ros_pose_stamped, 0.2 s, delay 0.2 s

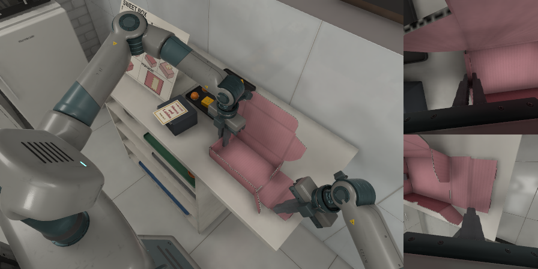R 502 -219 33, -15 43 -89, -8 -90 -42, 0. L 565 77 30, 0 0 -100, -1 -100 0, 9. Camera 128 -266 819, 41 43 -80, 72 -69 0
right_pose: {position: {x: 0.5018, y: -0.2192, z: 0.0325}, orientation: {x: -0.972, y: 0.025, z: 0.082, w: 0.217}}
right_gripper: {position: 0.0000}
left_pose: {position: {x: 0.5650, y: 0.0773, z: 0.0300}, orientation: {x: 1.000, y: -0.004, z: -0.001, w: 0.000}}
left_gripper: {position: 0.0086}

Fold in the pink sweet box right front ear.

right_pose: {position: {x: 0.4531, y: -0.2167, z: 0.0321}, orientation: {x: -0.973, y: 0.024, z: 0.085, w: 0.214}}
right_gripper: {position: 0.0004}
left_pose: {position: {x: 0.5649, y: 0.0771, z: 0.0292}, orientation: {x: 1.000, y: -0.004, z: -0.001, w: 0.000}}
left_gripper: {position: 0.0000}
